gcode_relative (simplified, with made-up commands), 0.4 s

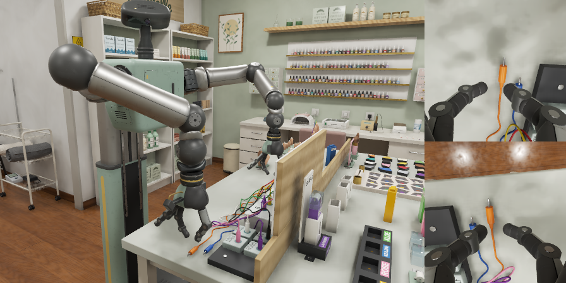R 498 -309 902, 0 0 -100, -100 1 0, 19, tips 0 -19 145, 23 103 129, 0 18 147, -23 103 129. L 494 303 901, 0 0 -100, 100 -1 0, 20, tips 0 20 145, 23 -102 129, 0 -18 146, -23 -99 132. Base. Camera 915 -890 1323, -51 83 -23, 85 53 1

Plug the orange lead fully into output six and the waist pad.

T1 G91 G1 X-0.2 Y-0.1 Z-3.4 A0.0 B0.0 C0.0 S19.0
T2 G91 G1 X-0.7 Y0.1 Z-3.6 A0.0 B0.0 C0.0 S19.5
